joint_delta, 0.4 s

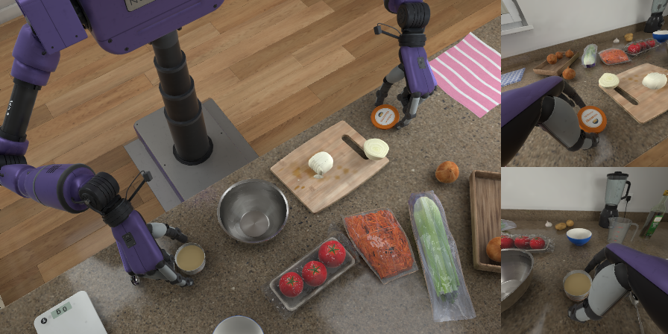R joints 25 47 -22 116 38 -67 69, 790 -370 941, 20 49 -85, 93 -38 0, 78, tips 26 10 218, 26 153 219, 11 76 130, -17 71 115, -37 68 104. L joints 39 75 -43 105 87 -44 23, 727 511 939, -4 -42 -91, -100 9 0, 58, tips 27 -25 218, 26 -140 219, 11 -79 109, -18 -75 98, -39 -73 89. Torso joints 504. Camera 1431 -453 2400, -47 25 -85, 55 83 -6

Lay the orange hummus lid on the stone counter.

R510538529517558485480481t500513500i500485500m500500499r500500500l500500500 L500500500500501500499506t500505500i500495500m500500500r500500500l500500501
